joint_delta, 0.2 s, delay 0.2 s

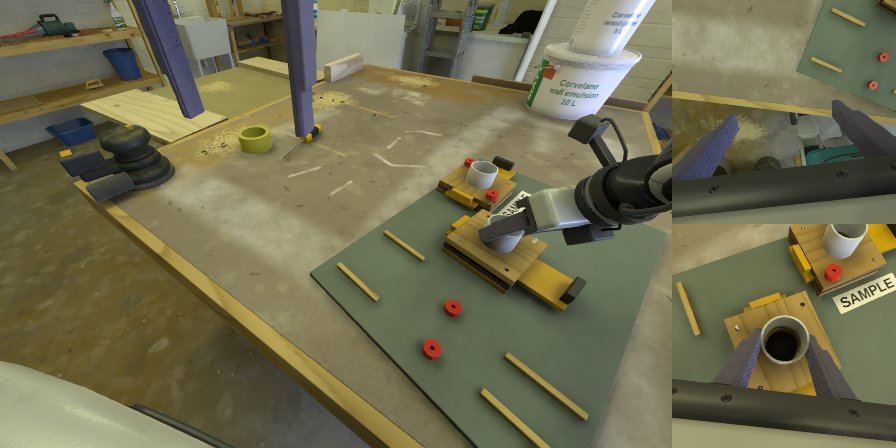R joints 115 44 -117 106 -95 50 37, 566 -145 957, 47 25 -85, 47 -88 0, 58. L joints 154 37 -122 93 -42 101 -134, 385 215 1190, 0 0 -100, 0 -100 0, 128. Torso joints 326. Base. Camera 148 27 1299, 68 24 -69, 33 -94 0

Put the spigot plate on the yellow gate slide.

R498496486502487486511516 L499501499503499498501500 T502 B500500500
